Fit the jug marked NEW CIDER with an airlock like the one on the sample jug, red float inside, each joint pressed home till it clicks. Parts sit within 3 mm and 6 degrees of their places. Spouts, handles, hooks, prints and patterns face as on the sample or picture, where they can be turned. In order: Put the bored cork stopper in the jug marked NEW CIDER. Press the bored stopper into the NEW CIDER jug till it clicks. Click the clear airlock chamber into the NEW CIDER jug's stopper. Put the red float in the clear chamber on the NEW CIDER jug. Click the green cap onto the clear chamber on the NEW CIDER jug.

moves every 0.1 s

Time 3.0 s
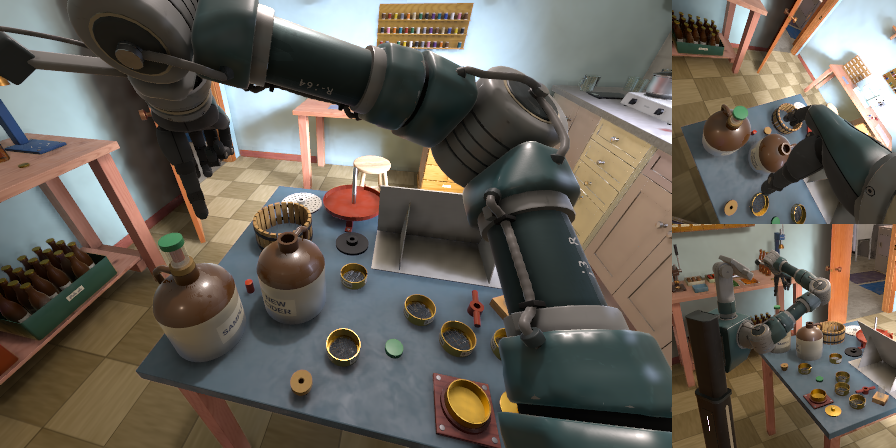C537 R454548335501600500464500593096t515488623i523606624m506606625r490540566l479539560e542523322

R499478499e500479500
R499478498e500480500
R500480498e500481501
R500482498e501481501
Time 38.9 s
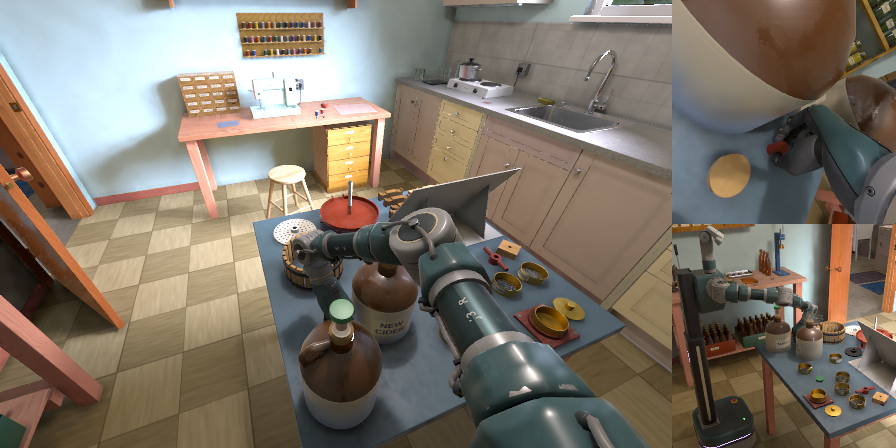C537 R502661354490599490570500429016t515530625i524560625m506561625r490541565l478539559e536570328

Rt500501500i499500500m501500500
Rt501506498i499499499m500498499r500500499
Rr500500497l501501498
Rt501506499
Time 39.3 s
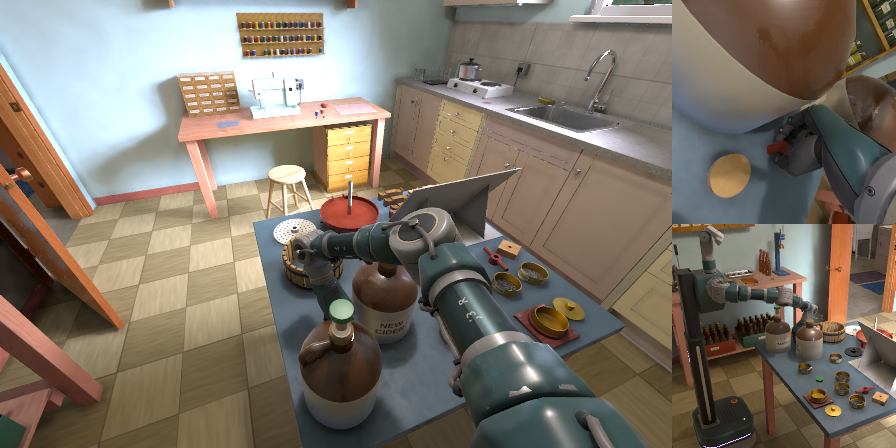C537 R502661354490599490570500429015t516531624i523560625m506561625r490541564l479539558e536570328

R500496498t500504499r500500497l501500497
R500491499m500497499l500500498
R498481501500503500500l500501498
R496469503500508500500
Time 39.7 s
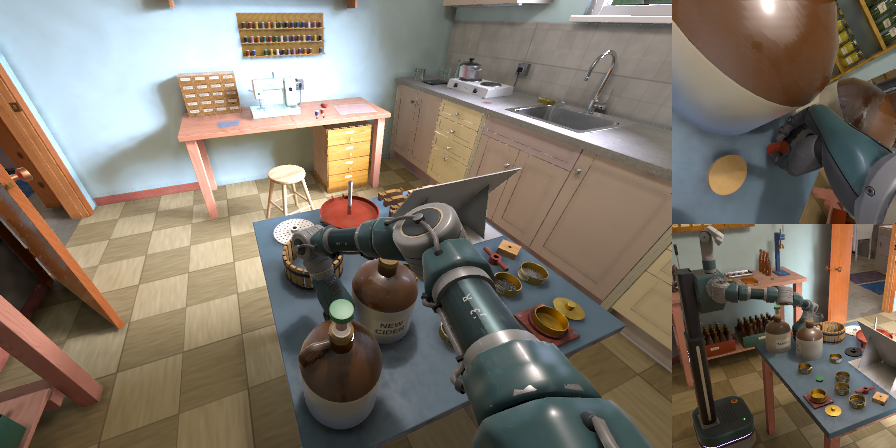C537 R501656355490599491568500427015t515530624i523560625m506561625r490541561l479540555e537568328

R495460505500514500500
R496456506500518500500
R497457505500519500500
R498459504500519500500
